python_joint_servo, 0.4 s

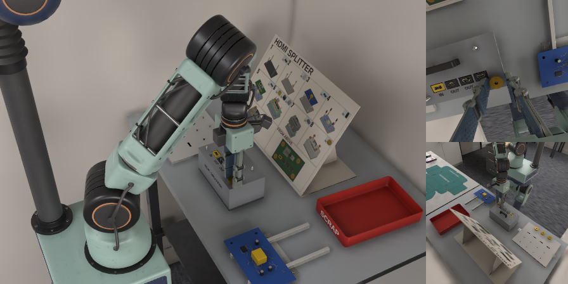R joints 20 33 53 125 -41 41 -119, 386 160 963, 1 0 -100, 0 -100 0, 33. Torso joints 421. Base. Camera -137 -770 1970, 34 69 -64, 89 -45 0
arm.servo_j([0.355, 0.573, 0.924, 2.175, -0.719, 0.720, -2.078])
arm.gripper.move(0.033)
torso.move(0.421)
base.move(0.000, 0.000, 0.000)

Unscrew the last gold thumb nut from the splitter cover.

arm.servo_j([0.337, 0.563, 0.900, 2.172, -0.691, 0.711, -2.003])
arm.gripper.move(0.031)
